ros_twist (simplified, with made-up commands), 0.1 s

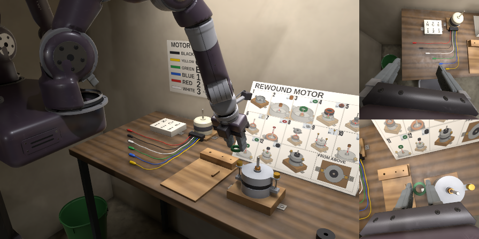R 470 -362 147, 44 -2 -90, -6 -100 -1, 34. L 402 256 293, 48 -12 -87, -22 -98 1, 94. Base. Camera -279 -745 571, 72 58 -37, 61 -79 -5

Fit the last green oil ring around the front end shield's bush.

right_twist: {linear: {x: -0.063, y: -0.194, z: 0.071}, angular: {x: 0.01, y: -0.01, z: -0.25}}
right_gripper: {position: 0.028}
left_twist: {linear: {x: 0.000, y: 0.000, z: 0.000}, angular: {x: 0.00, y: 0.00, z: 0.00}}
left_gripper: {position: 0.094}
cmd_vel: {linear: {x: 0.000, y: 0.000}, angular: {z: 0.00}}
